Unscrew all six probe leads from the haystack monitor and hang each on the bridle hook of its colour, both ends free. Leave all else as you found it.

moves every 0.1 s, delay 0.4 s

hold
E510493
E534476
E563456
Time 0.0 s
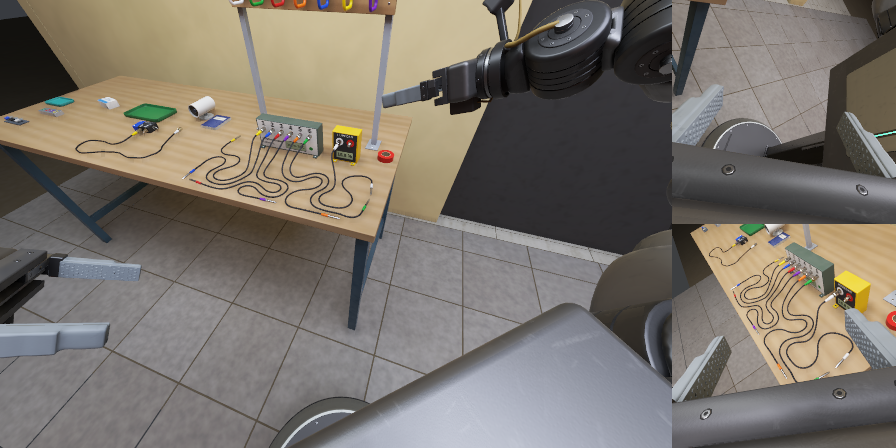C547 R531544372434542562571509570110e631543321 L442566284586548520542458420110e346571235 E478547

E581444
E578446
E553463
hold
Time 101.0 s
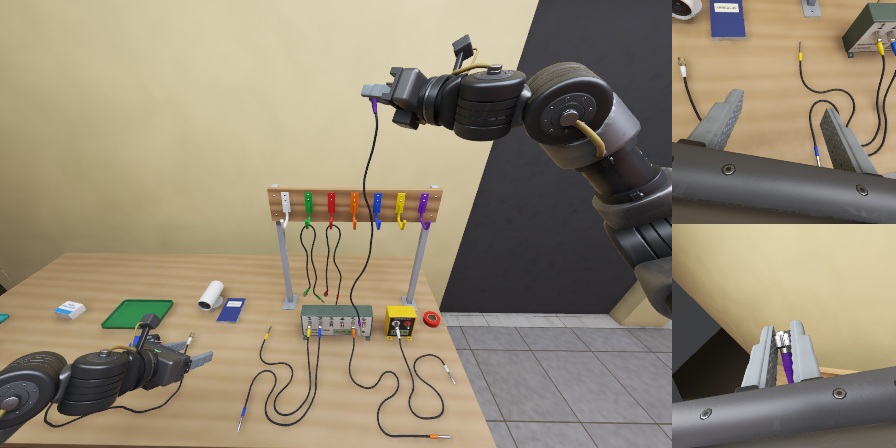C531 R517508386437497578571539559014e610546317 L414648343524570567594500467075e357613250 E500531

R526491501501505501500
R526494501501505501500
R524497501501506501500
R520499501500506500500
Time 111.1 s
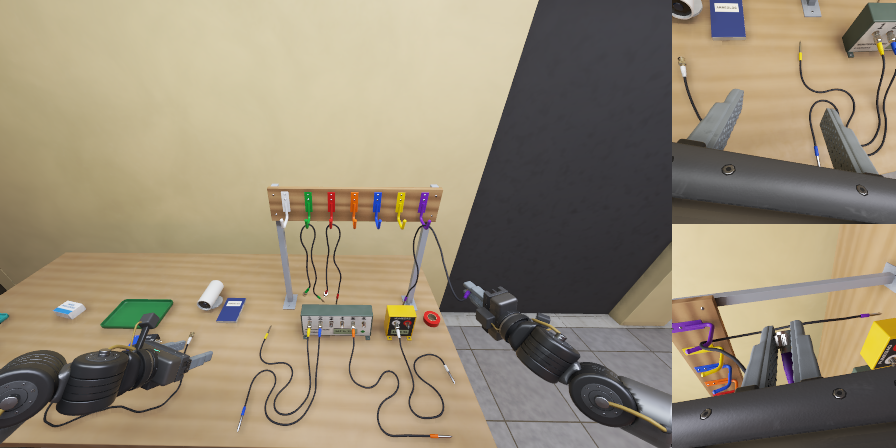C531 R588627374480519596517597484014e647598261 L414648343524571567594500467075e357613251 E500531

R486533532493500509500
R485531534493500508500
R486527532493499507500
R490518521
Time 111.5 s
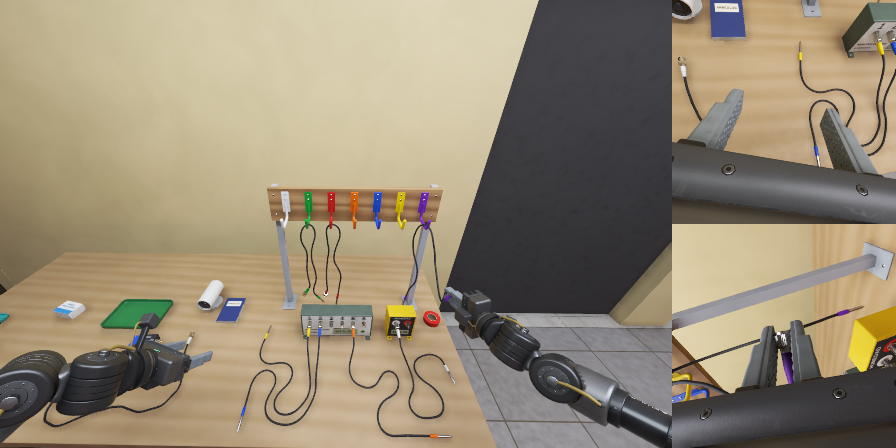C531 R584642384476524594505597476014e638608269 L414648343524571567594500467075e357613251 E500531

R496508509497500502500
hold
hold
hold
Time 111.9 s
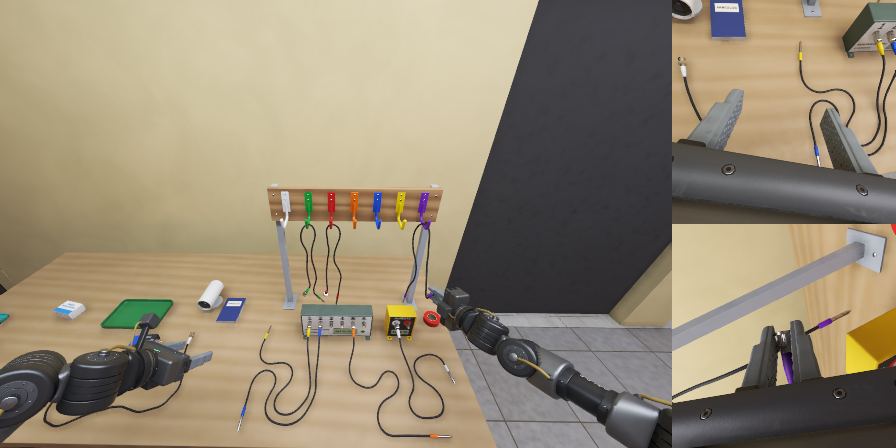C531 R578655398472530591493594467014e627615280 L414648343524571567594500467075e357613251 E500531

hold
hold
hold
R499499500
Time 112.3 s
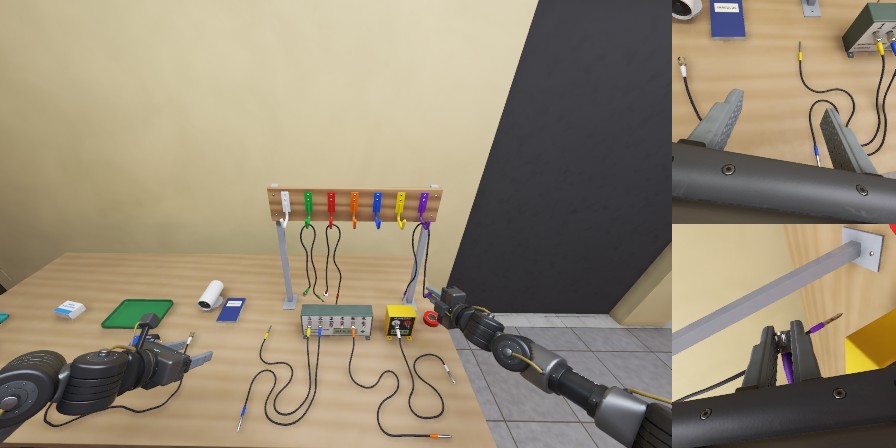C531 R577656399471531591493594465014e624616282 L414648343524570567594500467075e357613251 E500531

hold
hold
hold
hold
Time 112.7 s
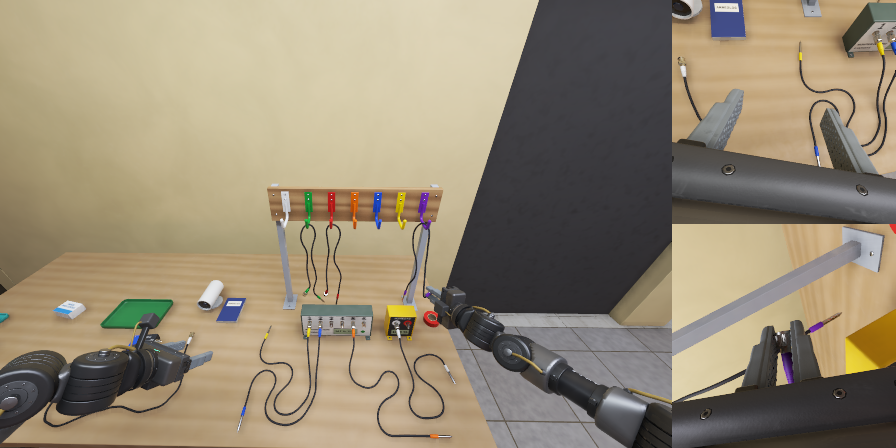C531 R577656399471531591493594465014e624616282 L414648343524571567594500467075e357613251 E500531

R500500500501500500540
R500500500501500500540
R500501500500500500540
R501500500500500500540
R500500500500500500531
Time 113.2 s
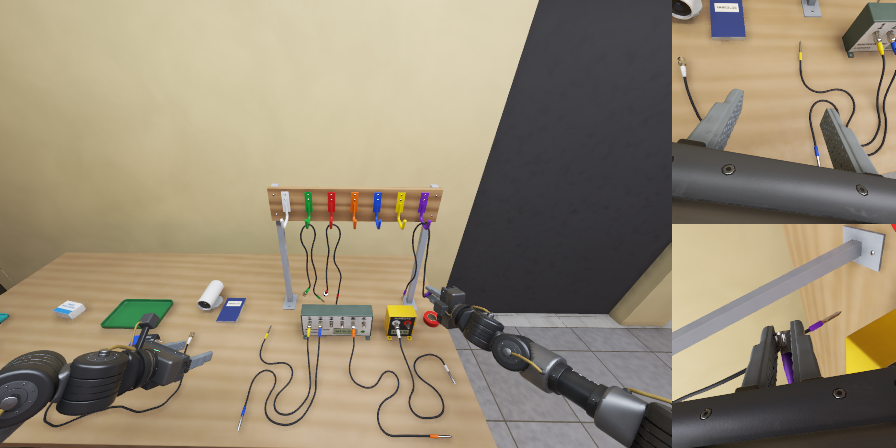C531 R577656399471531591493594465014e624616282 L414648343524571567594500467075e357613251 E500531

hold
hold
hold
R502498497500499499500
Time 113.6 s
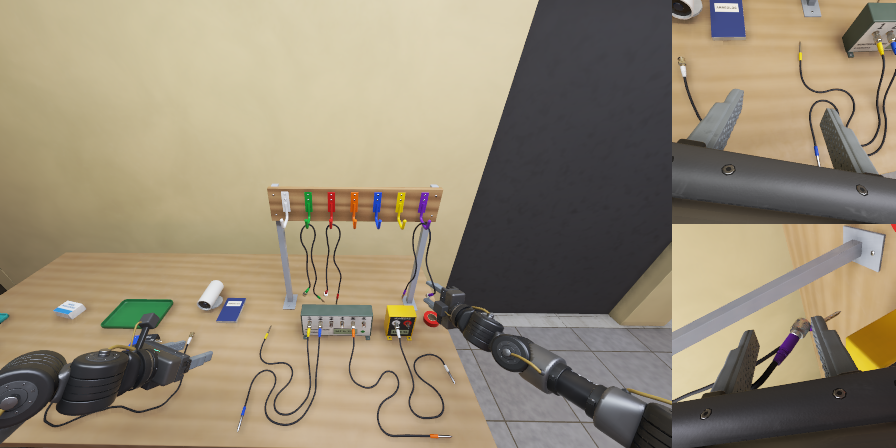C531 R577656399471531591493594466051e624616282 L414648343524571567594500467075e357613251 E500531

R513494483499496494500e521485490
R524489469499493489500e536473480
R526487462499491485500
R516489464499489484500
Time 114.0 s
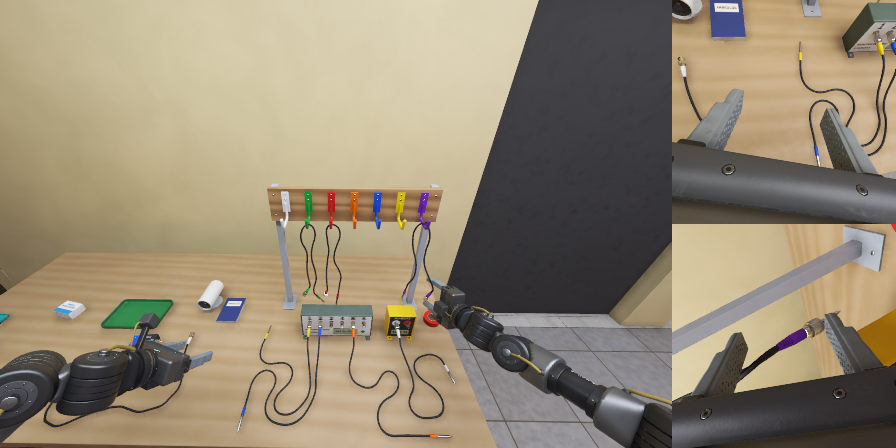C531 R577656399471531591493594466075e624616282 L414648343524570567594500467075e357613251 E500531

R504493470498488483500
R494496477498488483500
R484499481498488483500
R477501483498488483460
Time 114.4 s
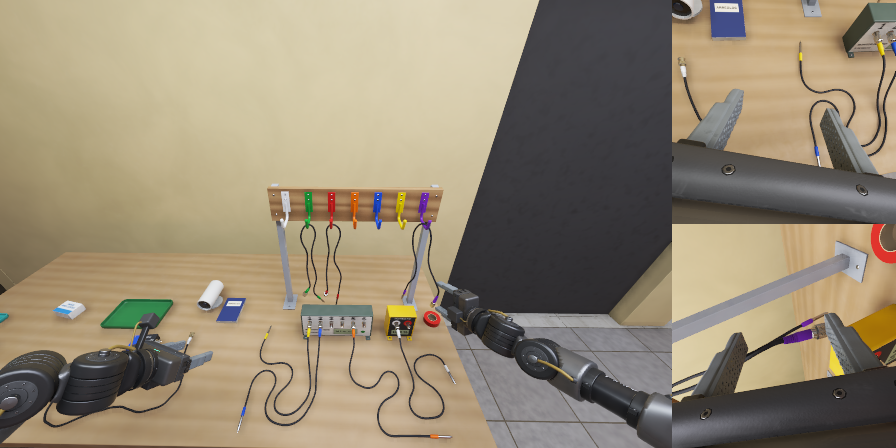C531 R583653390469535588507593465075e635608276 L414648343524570567594500466075e357613251 E500531

R471503484498489483460
R466504485499489483460
R459505486498489483460
R452506487498489483467
